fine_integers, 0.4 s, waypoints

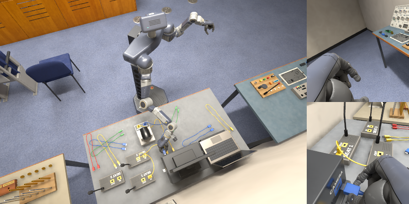R 498 -671 125, 43 -40 -81, -65 -76 2, 7, tips 17 32 124, 16 62 125, 6 45 63, -10 43 55, -22 42 51. L 411 468 430, 47 3 -88, -61 -72 -34, 19, tips 15 -23 124, 15 -71 126, 6 -44 74, -10 -40 66, -21 -39 60. Base. Camera 503 -872 1477, -20 38 -90, 89 46 0
49833,-67114,12503,26132,-9639,8313,658,1737,3204,12415,1641,6204,12545,612,4520,6259,-1018,4276,5541,-2211,4226,5054,41129,46774,42960,-26594,10671,-6447,1926,1454,-2315,12412,1535,-7101,12561,615,-4381,7410,-1015,-4049,6563,-2109,-3893,5950,0,0,0

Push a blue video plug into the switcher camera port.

50355,-67616,12458,26293,-9233,8218,0,1930,5416,11606,1922,4097,11727,609,4472,6287,-1031,4299,5526,-2150,4175,5086,41098,46806,42960,-26604,10668,-6461,1912,1537,-2373,12412,1485,-7028,12556,607,-4401,7423,-1023,-4121,6569,-2137,-3910,5866,-5,-25,-2
